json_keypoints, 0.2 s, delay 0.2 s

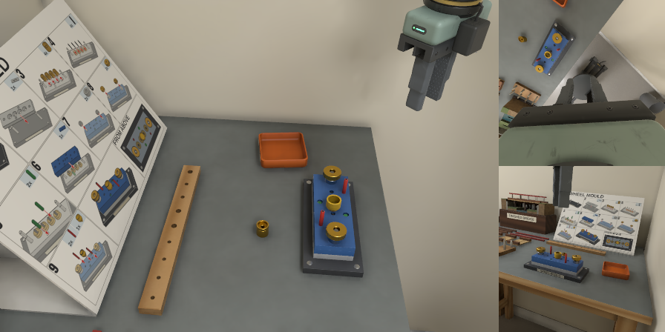R 359 -399 214, 0 0 -100, -72 -69 0, 32. Base. Camera 546 148 532, 7 -76 -64, -100 -9 0
{"arm": {"points": [359.4, -398.8, 333.6, 378.3, -381.0, 213.6, 340.6, -416.8, 213.6]}, "base": [0.0, 0.0, 0.000]}

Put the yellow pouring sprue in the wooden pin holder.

{"arm": {"points": [440.0, -360.2, 297.4, 463.8, -350.6, 177.3, 415.7, -370.4, 177.5]}}
